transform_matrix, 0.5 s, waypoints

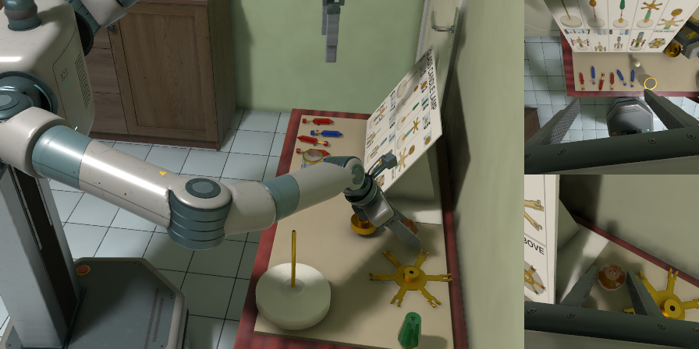R 877 -191 34, 62 16 -77, 26 -97 0, 60. L 706 120 342, 0 0 -100, 0 -100 0, 128. Camera 592 -1168 988, -3 78 -63, 100 2 -2
right matrix: 0.740 0.257 0.622 0.877 0.199 -0.967 0.162 -0.191 0.643 0.004 -0.766 0.034; gripper: 0.060
left matrix: 1.000 0.002 -0.002 0.706 0.002 -1.000 0.001 0.120 -0.002 -0.001 -1.000 0.342; gripper: 0.128

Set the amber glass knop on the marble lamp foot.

right matrix: 0.741 0.257 0.621 0.877 0.199 -0.967 0.163 -0.191 0.642 0.003 -0.767 0.034; gripper: 0.050
left matrix: 1.000 0.002 -0.001 0.706 0.002 -1.000 0.001 0.120 -0.001 -0.001 -1.000 0.342
